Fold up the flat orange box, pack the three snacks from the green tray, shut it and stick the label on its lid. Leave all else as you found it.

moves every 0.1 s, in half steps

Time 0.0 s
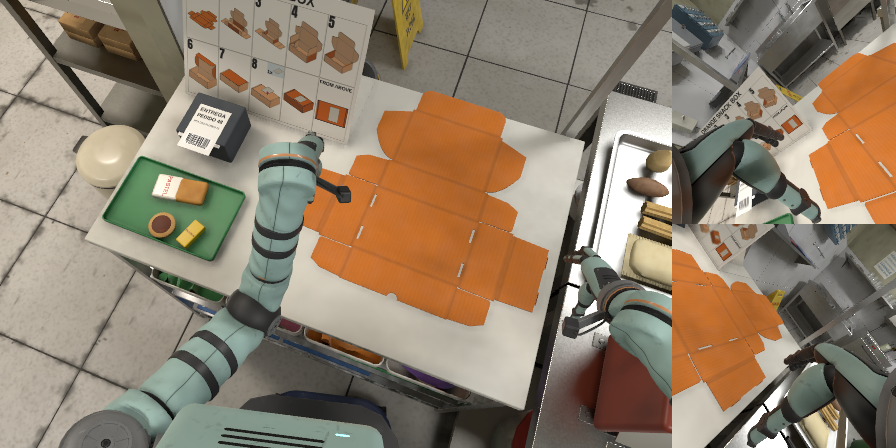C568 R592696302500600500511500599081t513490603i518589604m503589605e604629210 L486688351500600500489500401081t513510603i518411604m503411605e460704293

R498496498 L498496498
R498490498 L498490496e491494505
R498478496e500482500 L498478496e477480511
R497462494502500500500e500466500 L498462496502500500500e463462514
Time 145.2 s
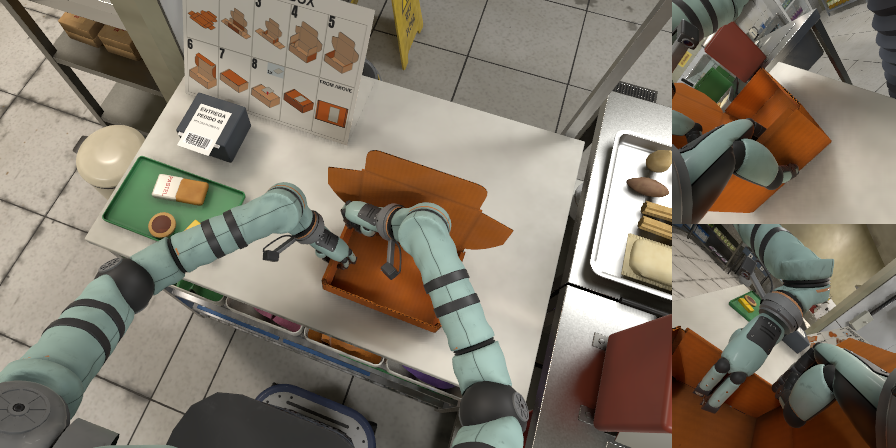C568 R502722340481597514421476557000t518537568i514540604m505537563e551687253 L494739327500600500405500532007t513468603i517449605m504448604e410690300

R498504496
R500504496
R501506497
R499512498
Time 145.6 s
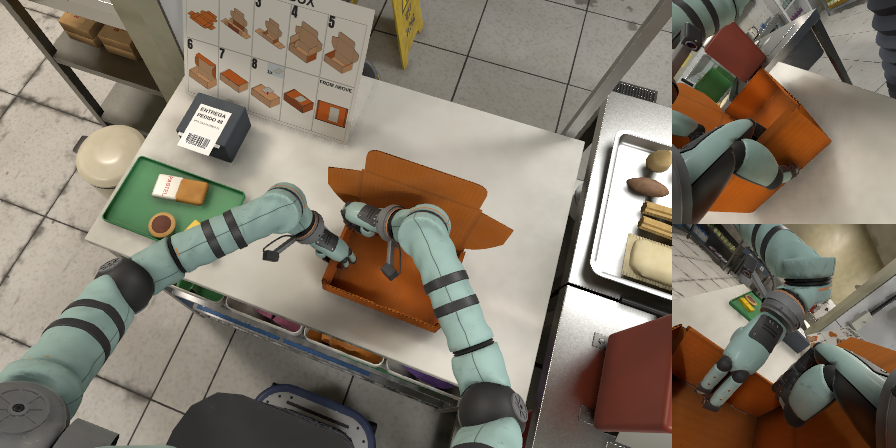C568 R502722340481597514421476556000t518537568i515540604m505537563e551687253 L494739326500600500405500532007t513468603i517450605m504448604e410690300

R499516498
R501518497
R501522497
R501526497i500502501
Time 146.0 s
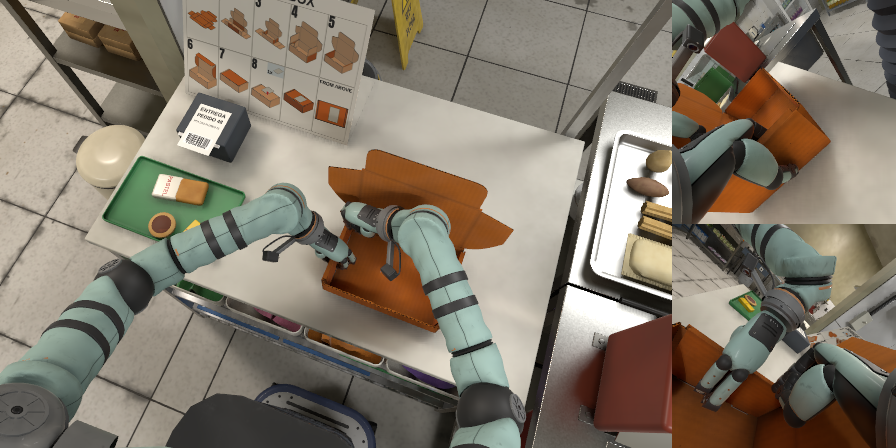C568 R502723340480597515421475556000t518537568i515539604m505537563e550688253 L494739326500600500405500532006t513468603i517450605m504449603e410690300

R501528497
R500530496
R500532496i499503501
Ri499503501
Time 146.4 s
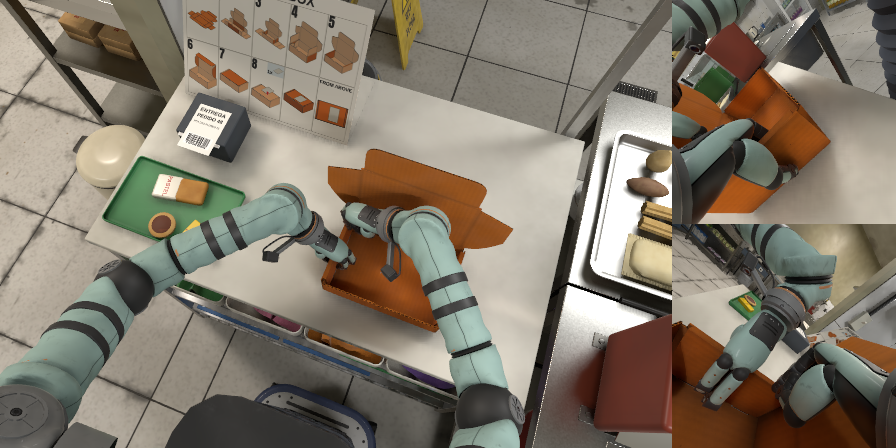C568 R502723340480597515421475556000t518537568i515539604m505537563e550688253 L494739326500600500405500532006t512468603i517450605m504449603e410690300

Lt503491497
Ri500503501
hold
R501520497
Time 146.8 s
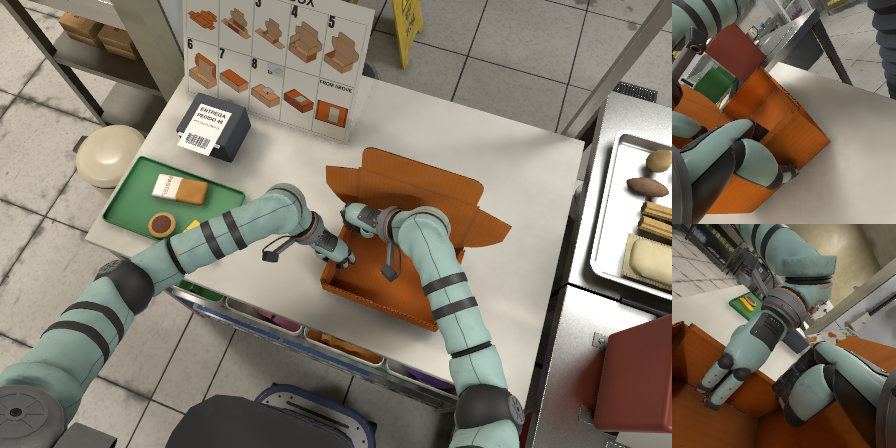C568 R502723340479597515421474556000t518537568i514541605m505537563e550688253 L494739326500600500405500532006t513468603i517450605m504449603e410690300

R501502497 Li500505499
R504484495
R511464487
R533454469504504503500i500499500 Li500507498
